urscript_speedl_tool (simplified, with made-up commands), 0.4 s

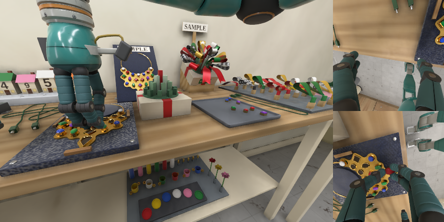R -138 100 204, 0 100 0, 13 0 -99, 9, tips 0 -15 146, 12 11 147, -12 11 147. L -324 59 131, -25 97 -7, 92 26 29, 126, tips 0 75 145, 12 -74 147, -12 -74 147. Base. Head -16 23. Camera 1010, 0 38 92, 100 0 0

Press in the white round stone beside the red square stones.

right: speedl(in_tool([-0.044, 0.020, 0.023, 0.00, -0.01, -0.53]), a=5)
right: rq_move(255)
right: set_thumb([0.000, 0.000, 0.000])
right: set_index([0.000, 0.000, 0.000])
right: set_middle([0.000, 0.000, 0.000])
left: speedl(in_tool([0.000, 0.000, 0.000, 0.00, 0.00, 0.00]), a=5)
left: rq_move(0)
left: set_thumb([0.000, 0.000, 0.000])
left: set_index([0.000, 0.000, 0.000])
left: set_middle([0.000, 0.000, 0.000])
set_base([0.000, 0.000, 0.000])
set_head([0.00, 0.00])
